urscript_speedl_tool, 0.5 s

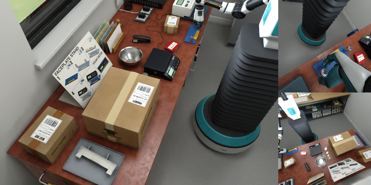R 478 1237 1686, -3 94 34, 5 34 -94, 38, tips 15 20 125, 24 73 126, 7 73 126, -10 41 66, -21 39 59. Base. Camera 1284, -1 79 62, 100 1 0

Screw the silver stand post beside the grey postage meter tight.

speedl(in_tool([0.001, 0.001, 0.000, 0.01, -0.13, -0.34]), a=5)
rq_move(153)
set_thumb([0.000, 0.000, 0.000])
set_index([0.000, 0.000, 0.000])
set_middle([0.000, 0.000, 0.000])
set_ring([0.000, 0.000, 0.000])
set_little([0.000, 0.000, 0.000])
set_base([0.000, 0.000, 0.000])
